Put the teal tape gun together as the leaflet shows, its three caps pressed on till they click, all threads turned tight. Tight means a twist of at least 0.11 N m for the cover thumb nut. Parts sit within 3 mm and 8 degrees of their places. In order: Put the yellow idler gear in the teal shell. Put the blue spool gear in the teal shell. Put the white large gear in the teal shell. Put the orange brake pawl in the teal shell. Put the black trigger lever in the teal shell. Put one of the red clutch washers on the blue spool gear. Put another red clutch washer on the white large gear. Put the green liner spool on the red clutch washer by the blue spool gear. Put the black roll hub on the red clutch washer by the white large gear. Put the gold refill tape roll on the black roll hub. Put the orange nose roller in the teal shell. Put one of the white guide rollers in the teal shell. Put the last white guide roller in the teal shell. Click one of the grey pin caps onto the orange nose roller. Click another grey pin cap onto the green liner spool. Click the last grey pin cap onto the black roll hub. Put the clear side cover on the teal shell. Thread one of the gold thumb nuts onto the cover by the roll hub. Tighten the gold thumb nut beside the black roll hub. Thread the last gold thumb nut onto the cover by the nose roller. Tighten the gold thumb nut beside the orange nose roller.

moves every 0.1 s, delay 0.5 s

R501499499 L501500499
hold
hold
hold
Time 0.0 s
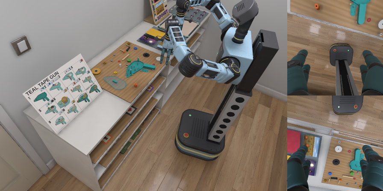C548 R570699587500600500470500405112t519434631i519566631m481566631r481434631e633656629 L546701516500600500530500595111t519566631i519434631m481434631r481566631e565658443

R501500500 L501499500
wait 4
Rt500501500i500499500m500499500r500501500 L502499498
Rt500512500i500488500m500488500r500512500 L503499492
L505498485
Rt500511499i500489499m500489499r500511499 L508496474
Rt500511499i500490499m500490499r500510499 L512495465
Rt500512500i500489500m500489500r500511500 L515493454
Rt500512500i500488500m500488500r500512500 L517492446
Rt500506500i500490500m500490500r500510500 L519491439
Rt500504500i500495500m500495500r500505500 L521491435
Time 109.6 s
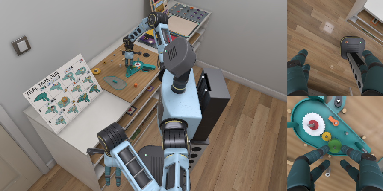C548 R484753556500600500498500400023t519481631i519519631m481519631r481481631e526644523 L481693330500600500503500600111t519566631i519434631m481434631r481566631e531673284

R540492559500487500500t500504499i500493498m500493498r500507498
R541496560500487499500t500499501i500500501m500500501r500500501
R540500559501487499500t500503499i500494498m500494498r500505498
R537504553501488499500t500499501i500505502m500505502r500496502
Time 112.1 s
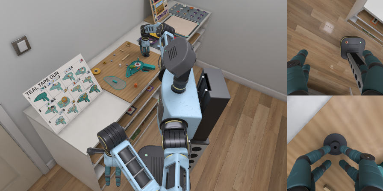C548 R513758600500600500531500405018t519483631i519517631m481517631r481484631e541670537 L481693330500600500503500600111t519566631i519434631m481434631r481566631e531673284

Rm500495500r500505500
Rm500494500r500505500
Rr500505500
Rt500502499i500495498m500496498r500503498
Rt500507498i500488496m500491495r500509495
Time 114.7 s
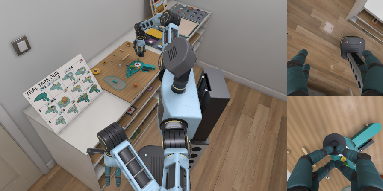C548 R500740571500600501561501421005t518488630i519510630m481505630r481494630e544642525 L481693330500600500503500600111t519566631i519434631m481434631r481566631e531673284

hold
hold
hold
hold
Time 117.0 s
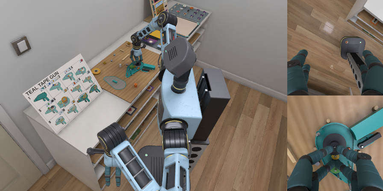C548 R497754563500600500568500427005t518488630i519510630m481505630r481494630e539646527 L481693330500600500503500600111t519566631i519434631m481434631r481566631e531673284

Rt500505498i500491496m500492495r500509495
R501500500499500500500t501500500i500499499m500502499r500499499
Rt500497501i500505501m500509501r500492501
Rt500496501i500506501m500509501r500491501
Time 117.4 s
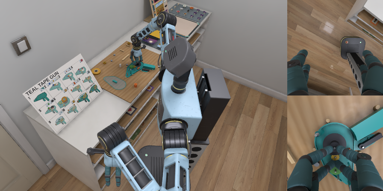C548 R497754563500600500568500427005t518488630i519510630m481505630r481494630e539646527 L481693330500600500503500600111t519566631i519434631m481434631r481566631e531673284

Ri500507501
Rt500496501
Rt500497501i500501500
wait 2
R499493498501499500500
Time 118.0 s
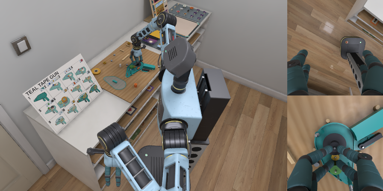C548 R497754563500600500568500427011t518486630i519514631m481513631r481487631e539647528 L481693330500600500503500600111t519566631i519434631m481434631r481566631e531673284

R495487497501497500500
R484486493501493500500t500501500
R476489490500490500500
R479493492500491500500t500502500e502508506
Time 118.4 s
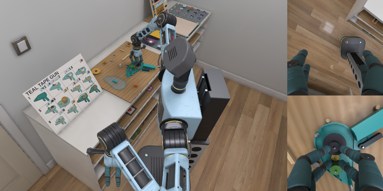C548 R497755563500600499568500427017t518483631i519516631m481515631r481485631e539647528 L481693330500600500503500600111t519566631i519434631m481434631r481566631e531673284

Re514514510
Re524520513
Re526523513
Re525525513
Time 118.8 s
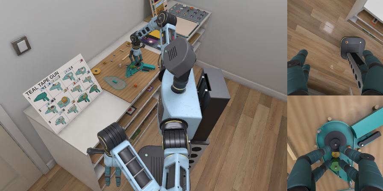C548 R494751562500600500571500430016t518483631i519516631m481515631r481485631e538645527 L481693330500600500503500600111t519566631i519434631m481434631r481566631e531673284

Re522527512
Re521527510
Re518526508
R499500499t500496500i500503500m500504500r500497500e516527507
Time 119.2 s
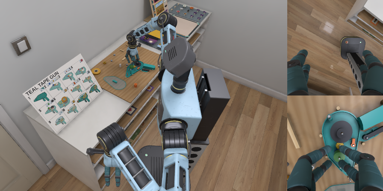C548 R489750561500600500576500435015t518485631i519516631m481515631r481485631e544651530 L481693330500600500503500600111t519566631i519434631m481434631r481566631e531673284

R486498494500494500500t500485500i500515500m500515500r500485500e503527508
R468497487500487500500t500477500i500523500m500523500r500477500e488532510
R452496482500480500500
R443497479500477500500
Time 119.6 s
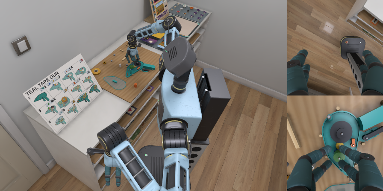C548 R489750561500600500576500435015t518485631i519516631m481515631r481485631e552660534 L481693330500600500503500600111t519566631i519434631m481434631r481566631e531673284

R440497478500476500500
R440498477500475500500
R440498477501475501500
R440499477501475501500m500501500
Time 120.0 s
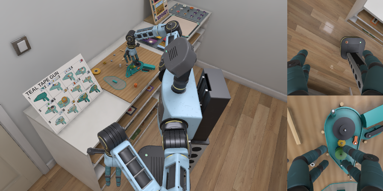C548 R483750558500600500581500441048t518467632i519531631m481531632r481469631e550670537 L482693330500600500503500600111t519566631i519434631m481434631r481566631e531673284

R439500477501475501500
R439501476500475501500
R442501477500476501500
R445501479501478501500
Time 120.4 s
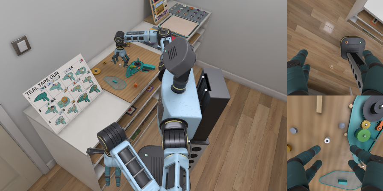C548 R463749551501600500594499467061t518461631i519539631m481538631r481462631e535688538 L481693330500600500503500600111t519566631i519434631m481434631r481566631e531673284

R453501482501480501500
R461502485501483501500
R471503489501487501500
R480503492502492501500
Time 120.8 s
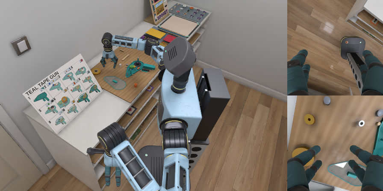C548 R442749544501600499600499495061t518461631i519539631m481539631r481461631e515700530 L481693330500600500503500600111t519566631i519434631m481434631r481566631e531673284

R489502496501495501500
hold
hold
hold
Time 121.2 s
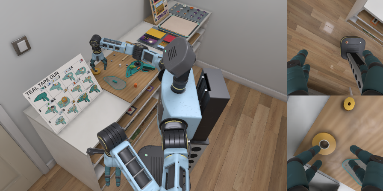C548 R426750538501600499598499517061t518461631i519539631m481539631r481461631e499699519 L481693330500600500503500600111t519566631i519434631m481434631r481566631e531673284

hold
hold
R502508499
R502515499
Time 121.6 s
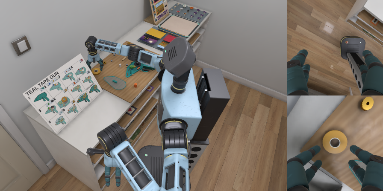C548 R422751537500600500597500523061t518461631i519539631m481539631r481461631e496699517 L481693330500600500503500600111t519566631i519434631m481434631r481566631e531673284

R502519499
R501518500
R501514500
R501510499
hold
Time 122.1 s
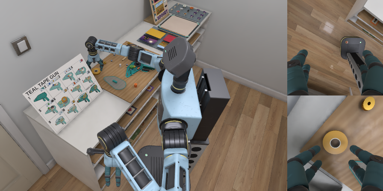C548 R422753537500600500597500523061t518461631i519539631m481539631r481461631e496700517 L481693330500600500503500600111t519566631i519434631m481434631r481566631e531673284

hold
hold
Rt500505500m500495500r500505500
hold
